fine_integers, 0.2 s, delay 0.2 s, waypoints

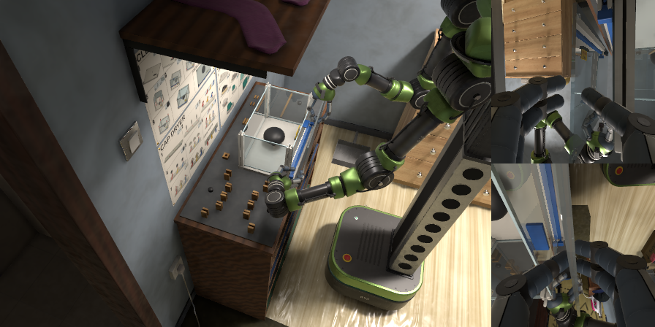R 463 -4 1044, -1 39 -92, -100 -5 -1, 0, tips 0 -9 145, 12 8 147, -12 8 146. L 480 223 946, -34 -87 -36, 91 -40 10, 17, tips 0 18 145, 12 -16 147, -12 -17 147. Base. Camera 327 1165 2105, 24 -60 -76, -93 -36 0
46274,-449,104368,-20501,19458,4066,0,0,-913,14481,1152,794,14652,-1152,773,14631,47991,22329,94631,18352,11110,-11719,1718,0,1766,14531,1151,-1646,14662,-1152,-1678,14675,0,0,0

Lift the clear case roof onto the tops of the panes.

47724,-318,102968,-20536,19440,4074,51,0,1206,13367,1152,-1295,13553,-1152,-1096,13728,47988,22374,94602,18356,11115,-11721,1733,0,1788,14538,1152,-1668,14671,-1151,-1655,14696,-62,37,3
